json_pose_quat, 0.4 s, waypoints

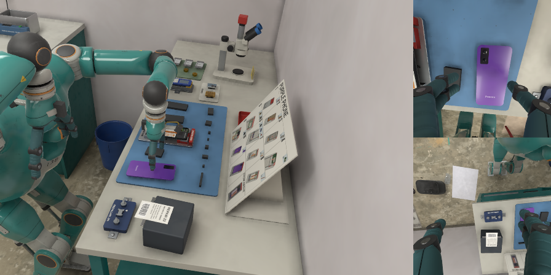R 308 -251 275, 0 0 -100, 0 100 0, 126, tips 0 -75 146, 12 74 147, -12 74 147. L 464 28 65, -1 2 -100, 9 -100 -2, 86, tips 0 54 146, 12 -49 147, -12 -49 146. Base. Camera 694 -777 782, -7 79 -60, 98 15 9
{"right": {"position": [0.308, -0.251, 0.275], "rotation": [0.000, -0.001, -1.000, 0.000], "gripper": 0.126, "thumb": [0.000, -0.075, 0.146], "index": [0.012, 0.074, 0.147], "middle": [-0.012, 0.074, 0.147]}, "left": {"position": [0.464, 0.028, 0.065], "rotation": [0.011, -0.999, -0.047, 0.002], "gripper": 0.086, "thumb": [0.000, 0.054, 0.146], "index": [0.012, -0.049, 0.147], "middle": [-0.012, -0.049, 0.146]}, "base": [0.000, 0.000, 0.000]}

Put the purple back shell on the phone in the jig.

{"left": {"position": [0.456, 0.004, 0.048], "rotation": [0.010, -0.999, -0.049, 0.003], "gripper": 0.083, "thumb": [0.000, 0.050, 0.145], "index": [0.012, -0.050, 0.147], "middle": [-0.012, -0.049, 0.147]}}
